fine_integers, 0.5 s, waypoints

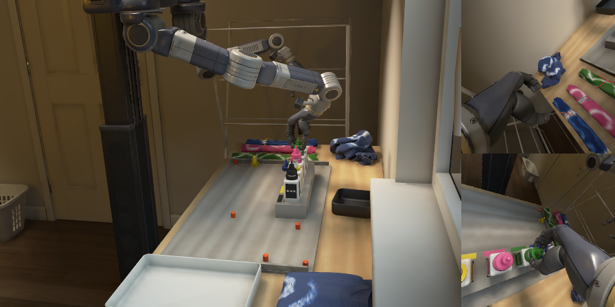R 492 14 155, 0 0 -100, -78 63 0, 22, tips 16 28 124, 24 65 125, 5 65 125, -10 43 56, -22 42 51. L 463 459 227, 0 0 -100, -97 26 0, 60, tips 15 -9 124, 24 -84 125, 7 -84 125, -10 -40 66, -22 -39 60. Base. Camera 652 -1601 674, -22 92 -32, 97 22 -5
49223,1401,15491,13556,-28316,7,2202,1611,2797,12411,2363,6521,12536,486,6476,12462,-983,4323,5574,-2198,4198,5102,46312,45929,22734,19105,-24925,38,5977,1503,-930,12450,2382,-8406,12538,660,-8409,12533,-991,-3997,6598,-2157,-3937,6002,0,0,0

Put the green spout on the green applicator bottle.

49223,1327,15315,2670,-31272,146,729,1878,5715,11327,2130,4907,12024,508,5159,11904,-990,4333,5537,-2164,4200,5112,46342,45909,22731,19215,-24902,23,6004,1511,-909,12444,2380,-8426,12538,584,-8411,12533,-975,-4009,6592,-2065,-3946,6008,8,10,0
